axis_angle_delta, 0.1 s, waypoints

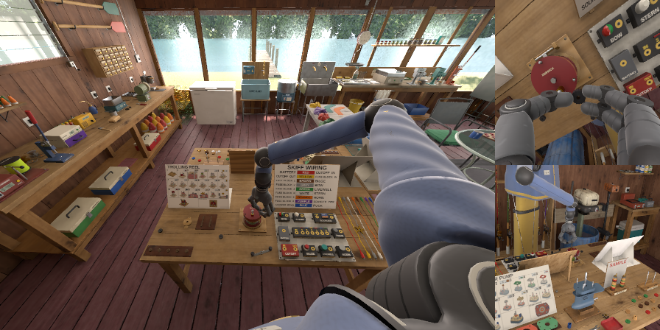R 619 -305 158, 1 0 -100, -87 -50 -1, 12, tips 0 -18 159, 15 16 161, -15 17 160. Base. Camera 137 -40 935, 72 -28 -63, -37 -93 0

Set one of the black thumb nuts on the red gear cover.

position: 0.8 0.1 -1.2; rotation: 0.01 0.01 1.00 15.6; gripper: 0.0; thumb: 0.0 1.1 -0.7; index: 0.0 -1.1 -0.7; middle: 0.0 -1.0 -0.5
base: 0.0 0.0 0.0
